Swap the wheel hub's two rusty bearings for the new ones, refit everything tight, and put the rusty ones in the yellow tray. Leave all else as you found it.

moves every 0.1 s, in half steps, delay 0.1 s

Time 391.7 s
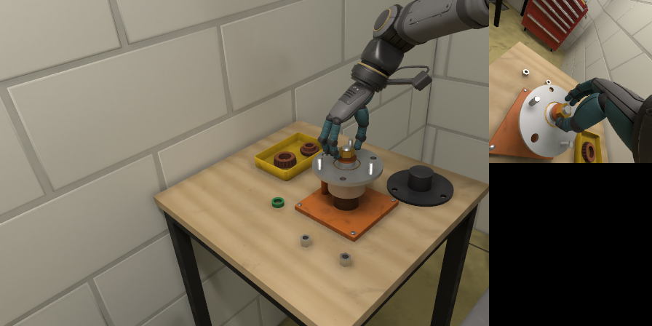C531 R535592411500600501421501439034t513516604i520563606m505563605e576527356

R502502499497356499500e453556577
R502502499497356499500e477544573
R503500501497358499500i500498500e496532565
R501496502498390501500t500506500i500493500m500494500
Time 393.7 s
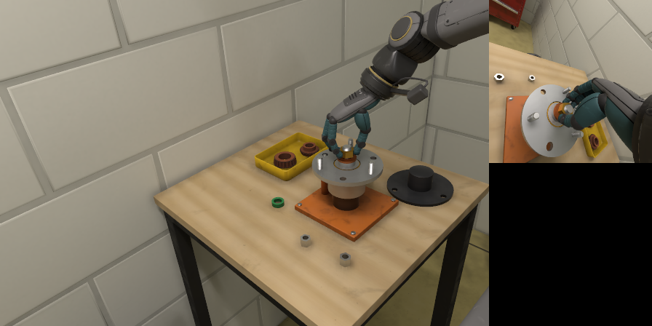C531 R536592410501600499408501538017t512524604i520553605m504554605e607517347

R498498501504596502500
R498498501503590501500
R498500501502592499500
R498500501499602498500
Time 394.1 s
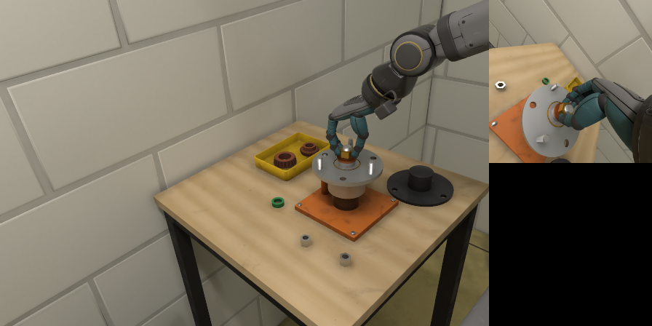C531 R536592410500600499441500581017t512524604i520553605m504554605e608517342

R499500503501616497500t503518494m500490495
R499498503502604499500
R499498503504570499500
Rt501509498i499494499m500494499
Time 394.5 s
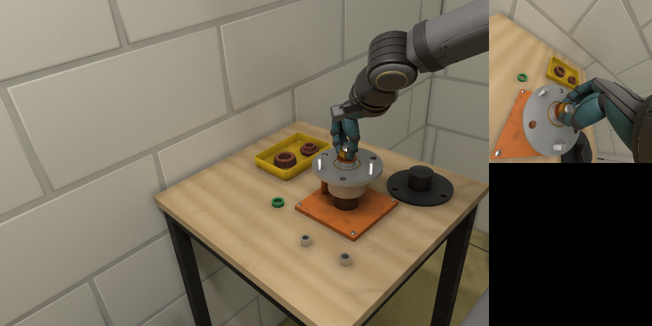C531 R535592410499600499494500600017t512524604i520553606m504555605e602518345

Rt499500500i500501500m500500501
R501498502501478497500t500499500m500501500
R501500502499434498500t500499500i500502500m500502500
R501500502499400498500t500498500i500502500m500502500
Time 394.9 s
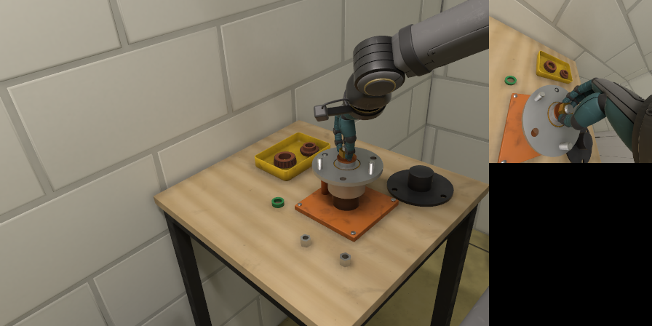C531 R535592410500600500486500599021t512523604i521555606m504557605e603517344

R502498503500392500500t500498500i500503500m500503500
R501498504501398502500t500493500i499508499m500506499
R501498504501408502500m501507499
R499500503501410502500t500496501i500505500m501504500
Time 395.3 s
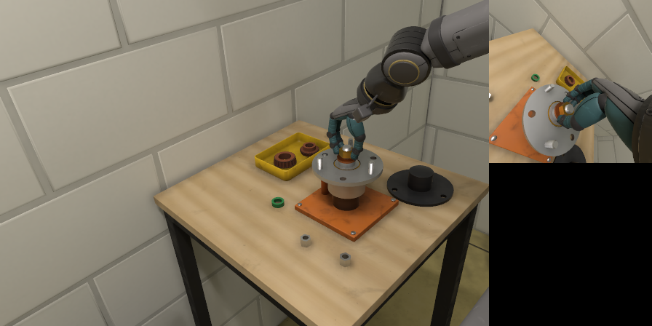C531 R536592410500600499438501578029t512519604i520560605m504561605e608517343

R499500503500408500500t500499500i500501500m501501500
R499500503500398500500m500499500
R499498503501382502500
R497496502502366503500m500499500
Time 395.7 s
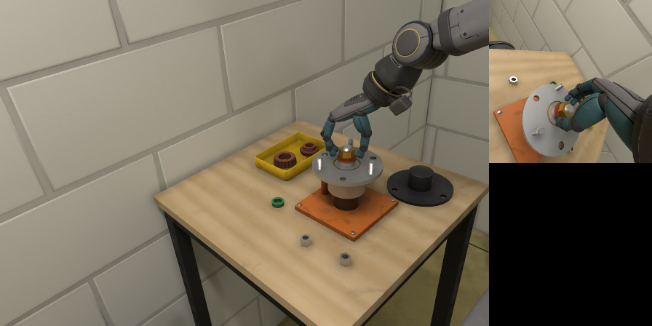C531 R536593410501600499406502535034t512517604i520563605m505563605e605518348

R497496502501358504500
R497498502499354503500
R498500501498354501500
R500500500498354501500
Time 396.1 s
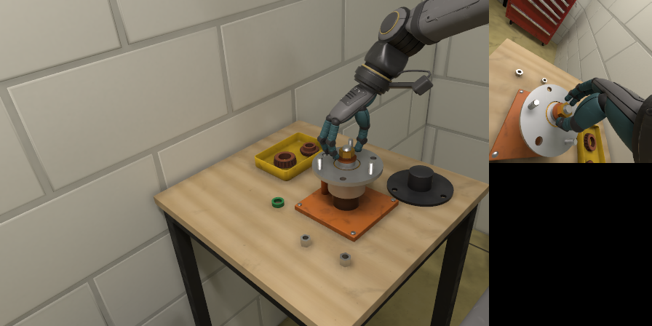C531 R535592411501600501415501448033t512517604i520563605m505563605e590522360

R502500499498354501500e415560571
R503500501498354501500
R502500499498354501500
R500500500497370499500t500503500i500496500m500497500
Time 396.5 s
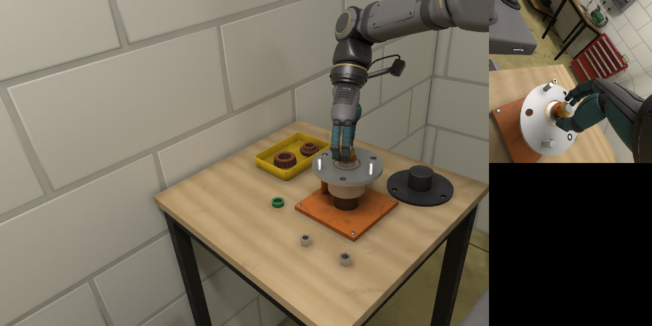C531 R535592411500600501472500404033t512517604i520563605m505563605e577532371

R500500500499412498500t500509500i500491500m500491500
Rt500511500i500488500m500488500
R501498502500486500500t501503500i500498500m500499500
Rt501509498i499498499m500499499
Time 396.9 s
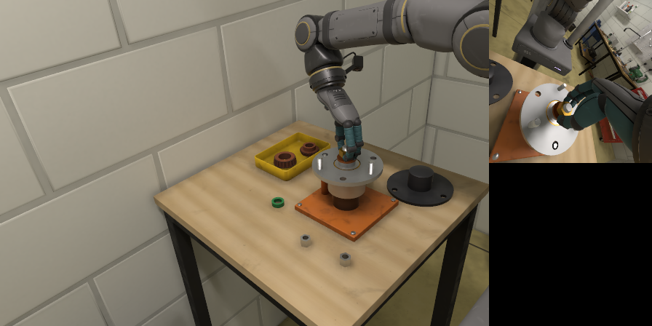C531 R535592411500600500521500402021t512522605i520556606m505554605e573536373

Rt502516494i498495497m500497497
Rt502518494i499492497m500494497
Rt502519494i499489497m500492497
R501498497
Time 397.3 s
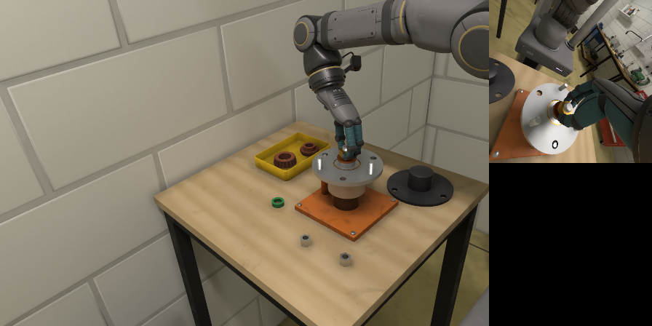C531 R535592411500600500521500402019t512524604i520557605m505555604e572536374

Rt502517495
R502498499500502500500t503513496i499492498m499496499
R502498499500534500500t503516495i498492498m499495499
R503498501500578500500t503518494i498491497m499494498
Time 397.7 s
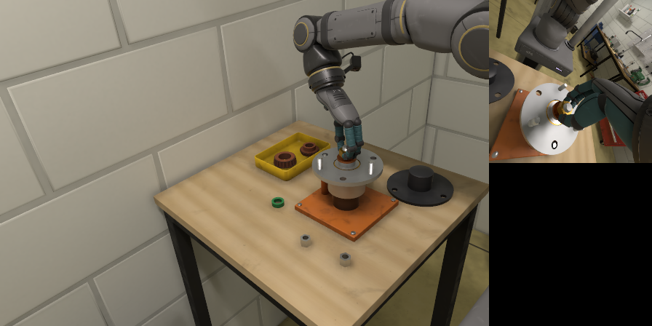C531 R535592411500600500521500402018t512524604i520555605m505554604e573536373

R503498501500618500500t503519494i498490497
R502498499500638500500m500495498
R502498499500646500500
R501498497500648500500t504519494
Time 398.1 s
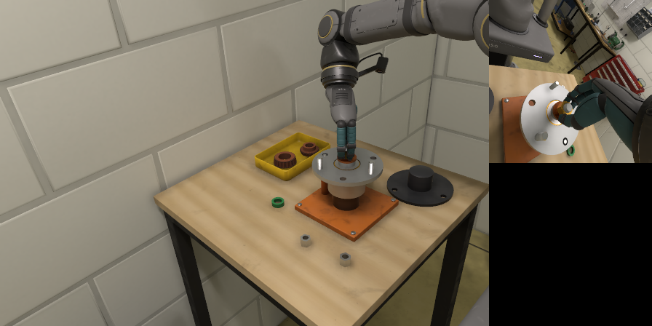C531 R535592411500600500459500409018t511524604i520555605m505553604e582528368

R501498497500648500500
R501498497498646501500
R501498497498646501500
R501500497498646501500
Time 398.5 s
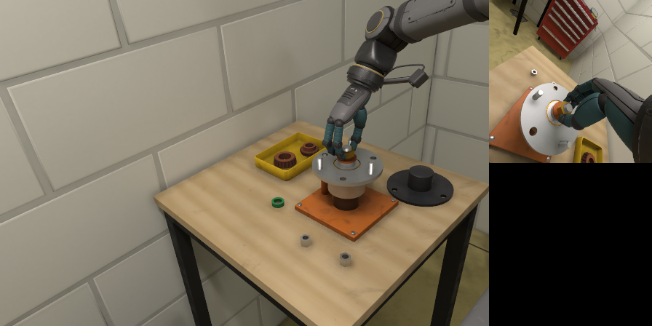C531 R536592411501600500405501469018t511523604i520555605m505553604e596519355

R499500496500640500500
R499500496501628502500
R498498497504610502500
R496498498502598503500
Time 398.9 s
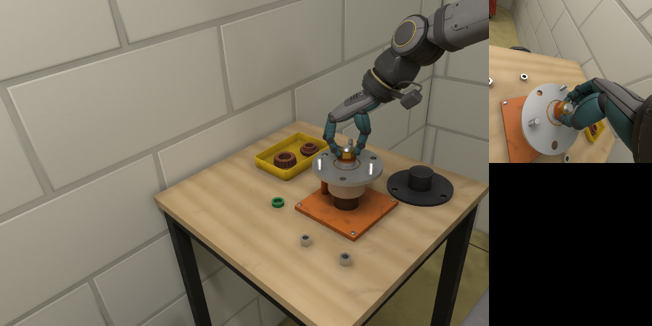C531 R536593411502600499411502545018t511524604i520555605m505554604e608518346

R496498498501592502500
R494500499501592502500
R494500499502600499500
R494500499503614501500
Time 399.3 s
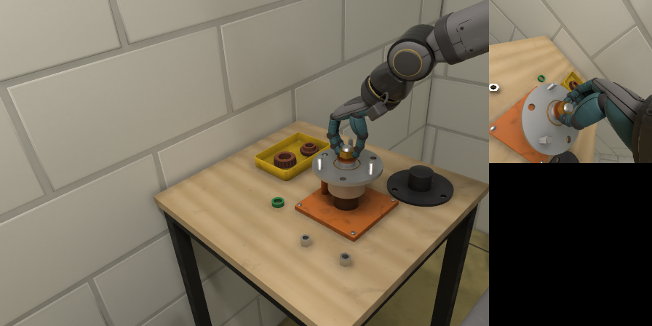C531 R536593410501600499452502588018t511525604i520556605m505554604e607518342

R496498501504606502500
R496498501504572502500
Rt503510498i499494499m500496499
Rt500501500i500499500m500499500
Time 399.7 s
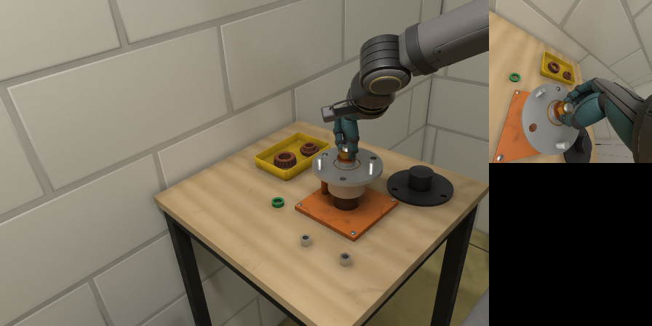C531 R536592410500600500497500600018t511524604i520556605m505554604e602518345

R497498502500482500500t500499500i500501500m500501500
R496500501500438500500t500499500i500502500m500502500
R498500501500404500500t501499500i500502500m500502500
R500498500501392502500t501498500i500503500m500502500
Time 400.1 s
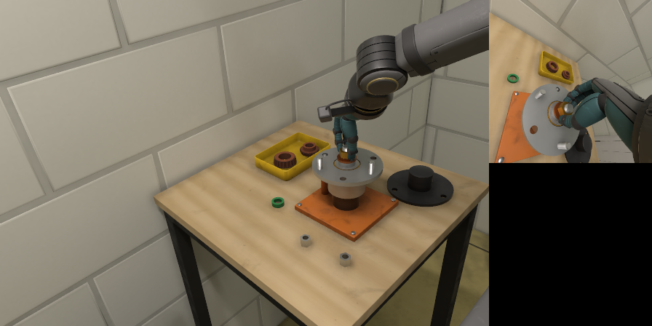C531 R536593410501600499472501596022t510522604i520558605m504557605e605518343

R499498503501398502500t501494500i500505500m500505500
R499496503501406502500t501494500i500504500m501506500
R499498503500410500500t502496500m501506500
R502500503500408500500m501502500
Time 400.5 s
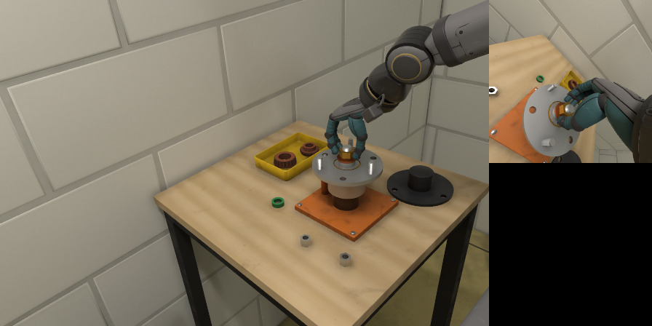C531 R536592410500600500425501566033t511517604i520562605m505563605e609518343

R499500503500400500500t501499500
R499498503501384502500
R497496502499368503500m500499500
R497496502501358504500
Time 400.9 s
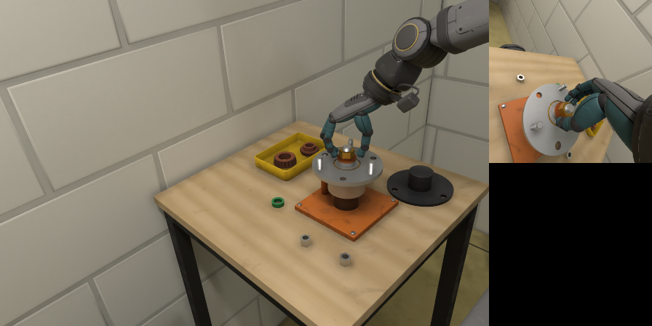C531 R536593410502600499402502520034t512516604i520562605m505563605e603518350

R497498502501354504500
R498500501499352503500
R500500500498354501500
R500500500497354499500e412558573
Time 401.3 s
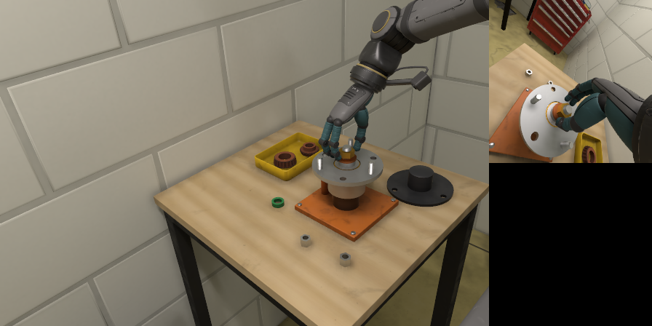C531 R535592411500600501420501441034t512516604i520562605m505563605e587524363

R501500502497354499500
R500500500497354499500
R500500500498366501500t500503500i500496500m500497500
R500498500498408501500t500509500i500491500m500491500
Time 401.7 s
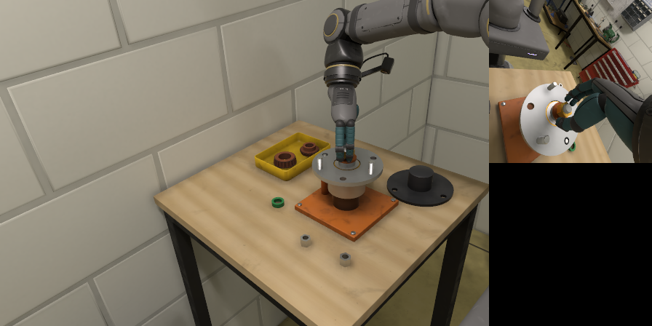C531 R535592411500600500491500400034t512516604i520562605m505563605e575533373

R502498499500452500500t500511500i500489500m500488500
Rt500504500i500498500m500499500
R502500499500508500500t501509497i499497498m500499498
R501500502500550500500t502516494i499495497m500498497
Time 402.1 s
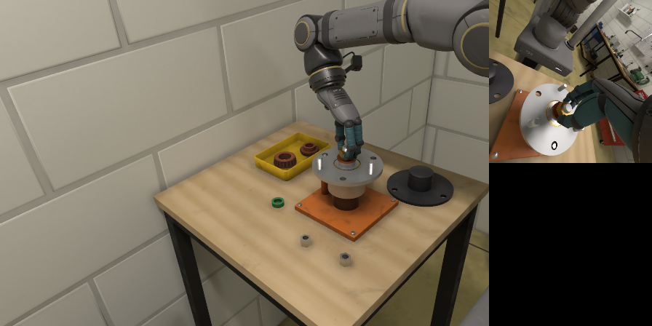C531 R535592410500600500521500402022t512521605i520556606m505555605e573535373

R501500502500596500500t502510497i499497499m500498499
R502498499500628500500t502510497i499496499e549452462
R502498499500644500500t503511497i499494499m500498500
R501498497500646500500t503514496i499493498m500497499
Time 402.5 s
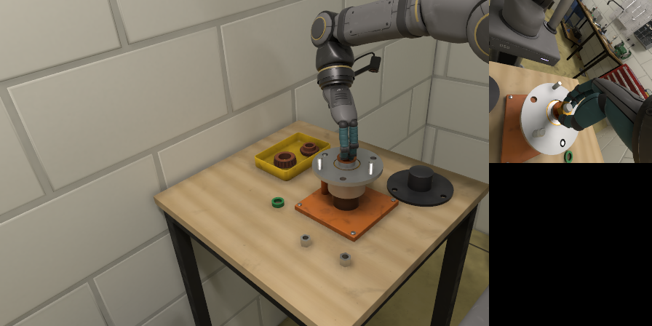C531 R536592411500600500471501404020t511523604i520556605m505555604e580529369

R501498497498648501500t504516495m500496498
R501498497498648501500t504517495i499493498
R501498497498648501500t504520494i499491498m500495498
R501498497500648500500
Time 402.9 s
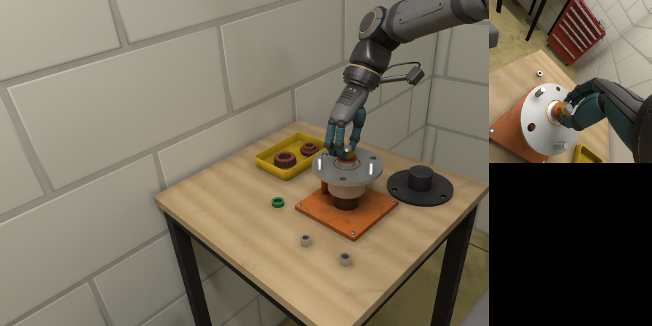C531 R536593411501600500406501467018t511523604i520555605m505553603e593520357

R501498497500644500500
R501498497501632502500t505519494
R498498497502618503500m499494498
R496498498502604503500m499493498
